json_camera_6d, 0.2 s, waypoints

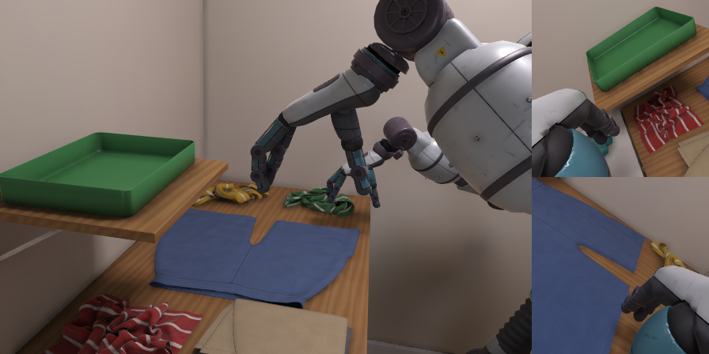R 278 73 1466, -3 94 33, -97 -11 22, 119, tips 21 -14 152, 30 130 154, 6 130 155. L 70 5 676, -1 94 35, 98 7 -16, 119, tips 21 14 152, 30 -130 154, 6 -130 154. Base. Camera 669, 4 -94 -33
{"right": {"position": [0.278, 0.073, 1.466], "rotation": [-0.242, 0.314, -0.918, -0.970, -0.108, 0.219], "gripper": 0.119, "thumb": [0.021, -0.014, 0.152], "index": [0.030, 0.130, 0.154], "middle": [0.006, 0.130, 0.155]}, "left": {"position": [0.070, 0.005, 0.676], "rotation": [0.178, -0.344, 0.922, 0.984, 0.068, -0.165], "gripper": 0.119, "thumb": [0.021, 0.014, 0.152], "index": [0.030, -0.130, 0.154], "middle": [0.006, -0.130, 0.154]}, "base": [0.000, 0.000, 0.000]}

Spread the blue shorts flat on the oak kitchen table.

{"right": {"position": [0.278, 0.074, 1.466], "rotation": [-0.242, 0.313, -0.918, -0.970, -0.108, 0.219], "gripper": 0.119, "thumb": [0.021, -0.014, 0.152], "index": [0.030, 0.130, 0.154], "middle": [0.006, 0.130, 0.155]}, "left": {"position": [0.052, 0.050, 0.716], "rotation": [0.162, -0.352, 0.922, 0.987, 0.046, -0.156], "gripper": 0.119, "thumb": [0.021, 0.014, 0.152], "index": [0.030, -0.130, 0.154], "middle": [0.006, -0.130, 0.154]}, "base": [0.000, 0.000, 0.000]}
